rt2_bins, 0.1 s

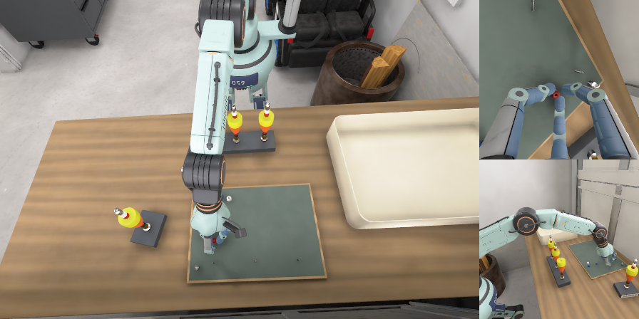R 741 -114 28, 41 -6 -91, 32 -92 20, 14, tips 0 -16 146, 11 7 145, -13 8 146. Base. Camera 842 -24 689, -46 -1 -89, 5 100 -4

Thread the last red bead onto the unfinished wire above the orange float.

0 126 128 130 128 128 128 236 128 128 128 128 128 128 128 128 128 128 128 128
